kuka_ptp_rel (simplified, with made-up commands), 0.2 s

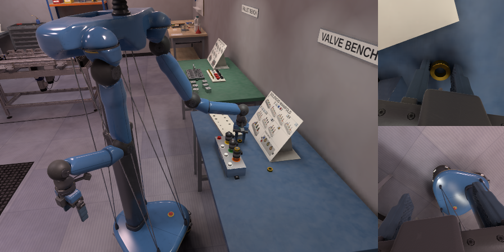R joints 97 -7 120 0 -113 0, 43 -513 152, 0 0 -100, -99 12 0, 94. L joints 26 21 61 0 -82 70, 501 424 15, 0 0 -100, 99 11 0, 35. Torso joints 845. Base. Camera 761 -950 959, -35 78 -52, 92 40 -3

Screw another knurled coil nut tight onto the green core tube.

L: PTP_REL {A1 -0.01, A2 0.02, A3 0.07, A4 -0.01, A5 -0.12, A6 0.02}
L: GRIP(0.1)
